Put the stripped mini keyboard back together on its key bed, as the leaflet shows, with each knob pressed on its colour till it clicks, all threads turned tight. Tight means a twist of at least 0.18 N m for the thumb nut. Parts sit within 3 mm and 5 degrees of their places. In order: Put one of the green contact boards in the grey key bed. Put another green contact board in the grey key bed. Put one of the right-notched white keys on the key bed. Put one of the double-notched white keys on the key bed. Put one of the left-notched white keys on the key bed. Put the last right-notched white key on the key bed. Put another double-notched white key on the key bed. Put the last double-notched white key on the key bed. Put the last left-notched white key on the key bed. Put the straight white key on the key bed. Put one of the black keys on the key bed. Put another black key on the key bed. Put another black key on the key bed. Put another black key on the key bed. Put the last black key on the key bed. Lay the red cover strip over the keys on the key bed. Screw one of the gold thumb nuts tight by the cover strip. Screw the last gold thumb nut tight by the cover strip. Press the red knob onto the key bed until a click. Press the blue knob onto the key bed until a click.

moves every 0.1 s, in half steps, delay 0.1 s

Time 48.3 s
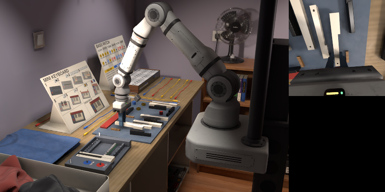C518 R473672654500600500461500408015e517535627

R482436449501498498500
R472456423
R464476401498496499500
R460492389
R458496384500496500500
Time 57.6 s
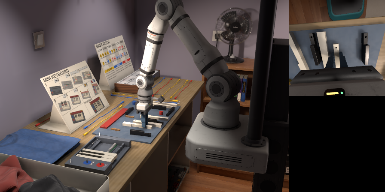C518 R501676655500600500466500406015e527531633

R498440495500496500500
R490438486500482500500
R483444475500468500500
R471464462500452500500
R464482452501440498500
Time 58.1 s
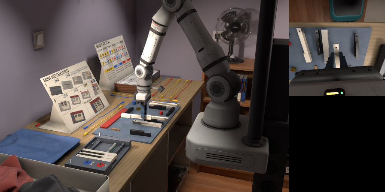C518 R498663651500600500480500402015e533522623

R458496445501430498500
R456498443498428499500
R456500443498426499500
R456500443500426500500
R457500441500426500500
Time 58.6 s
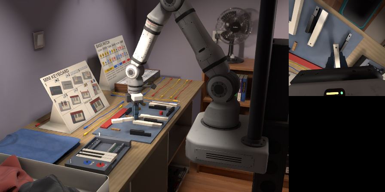C518 R487662638501600500542500409015e528523615

R459500441499428502500
R458500443497428501500
R456500443498428499500
R456498443500426500500
R456498443500426500500
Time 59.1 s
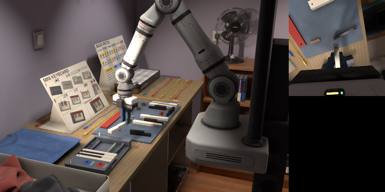C518 R476662623501600500588499453015e522524607

R458498443500426500500
R456500443500426500500
R456500443499428502500
R457500441497428501500
R456500443498426499500
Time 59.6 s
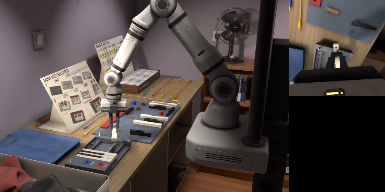C518 R465662608500600501599500516015e517527599

R456500443500426500500
R456498443500428500500
R459498441500428500500
R458500443498428499500
R458500445497430501500
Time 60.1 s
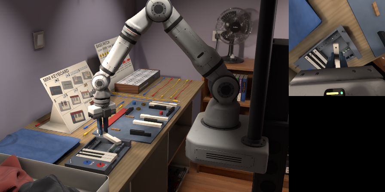C518 R454662594501600501569499573015e511531591

R465504454499440502500
R473510463499452502500
R483522475500470500500
R491532489500484500500
R497534497
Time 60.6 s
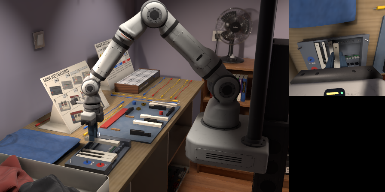C518 R446666584501600500532500595015e506536587

R500526500
R500514500
hold
hold
hold
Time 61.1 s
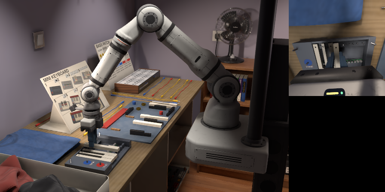C518 R446670584500600500531500595015e504538587

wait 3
R500502500
R501506498
R501508498
R500508500
R500506500
R499504497
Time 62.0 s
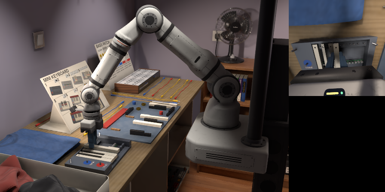C518 R446672584500600500531500595015e503539586

R499506497
R500506500
R502508501
hold
R500506500
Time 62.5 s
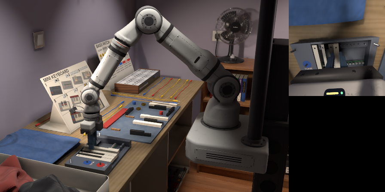C518 R446673584500600500531500595015e503540586

hold
hold
R500500500500502500510
R500500500500502500504
hold
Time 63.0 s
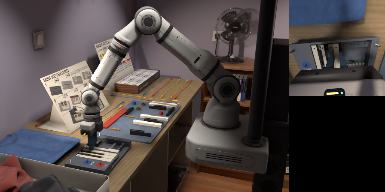C518 R446674584501600500532500595022e502541586

hold
hold
hold
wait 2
R500488500
R502474501
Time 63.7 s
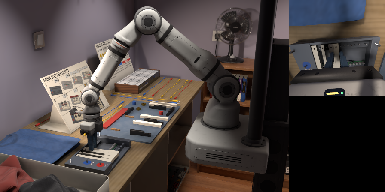C518 R446673584501600500532500595019e503540586

R503458503
R505450510500504500500
R513456530500518500500
R525468555500532500500
R541484588498550499500
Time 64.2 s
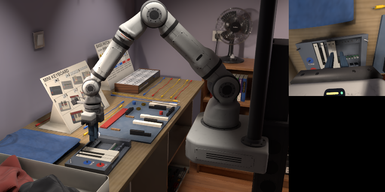C518 R450662592500600500546500589019e509533590

R551494611498562499500
R558500626501572498500
R559500628501574498500
R561500631501574498500
R562500632502574501500
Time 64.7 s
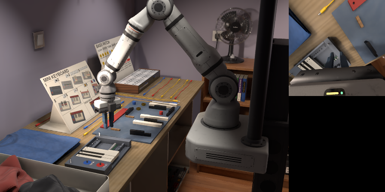C518 R465662623501600499590500544019e517528606

R561500631502576501500
R561498631501576498500
R560500633501574498500
R560500633503574499500
R561500631503576499500
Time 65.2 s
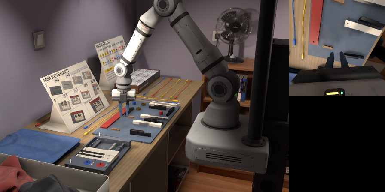C518 R479662653500600499599500485019e525528624

R562498632501576498500
R562500633500574500500
R560500633503574499500
R560500633503576499500
R560500633503576499500
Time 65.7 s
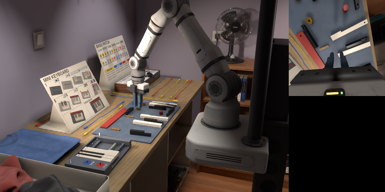C518 R495662686500600499568499427019e534532641

R560500633500574500500
R561500631500574500500
R561498631503574499500
R561502631503574499500
R557512628503572499500
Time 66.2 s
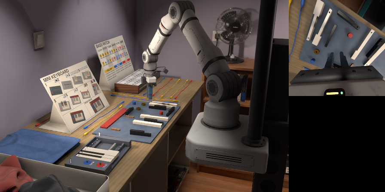C518 R510662719500600499509499400019e543541658

R554524618500568500500
R545538596500556500500
R533546571502542501500
R518544540503524499500
R506534519
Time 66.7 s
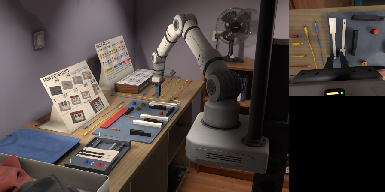C518 R521672742500600499465499406019e548557672

R501518504
hold
hold
hold
hold
R500506500
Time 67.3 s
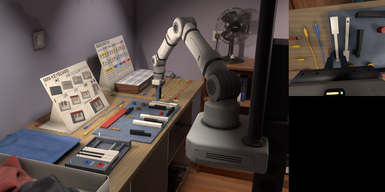C518 R521674742500600500465500406019e547558673

R500514500
R500526500
R500530500
R500526500
R500520500
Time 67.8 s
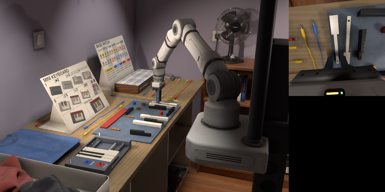C518 R521679742500600500465500406019e547562674

hold
R500504500
hold
R500500500500500500481
hold
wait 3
